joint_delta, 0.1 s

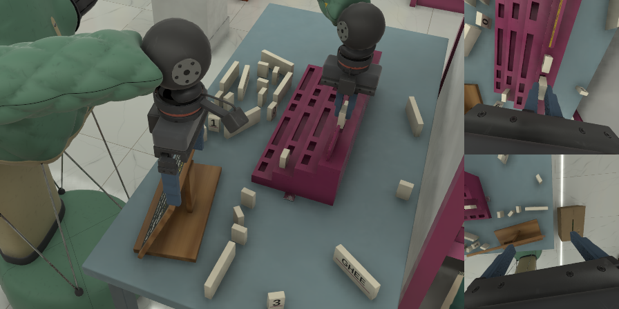R joints -15 126 31 112 -54 87 -144, 618 -407 306, 0 0 -100, 0 -100 0, 110. L joints 126 13 -126 82 -51 72 134, 849 -31 162, 0 0 -100, 99 -14 0, 13. Torso joints 499. Base. Camera 813 -919 877, -16 69 -70, 97 24 0

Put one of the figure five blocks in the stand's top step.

L494499497504496491503487 B500500500
